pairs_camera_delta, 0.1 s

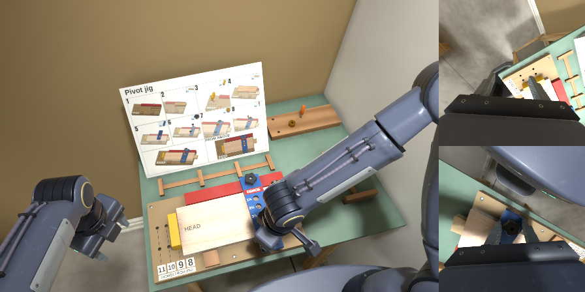R 134 237 719, 4 57 82, -67 63 -40, 44. L -240 211 638, 5 57 82, 38 -77 51, 73. Base. Camera 1673, -4 -57 -82

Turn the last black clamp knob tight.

R: position x=-1 y=+0 z=+0 rotation rx=-0.8 ry=-10.5 rz=-15.2 grip=-40 | L: position x=+0 y=+0 z=+0 | base forward=+0 left=+0 turn_left=+0.0
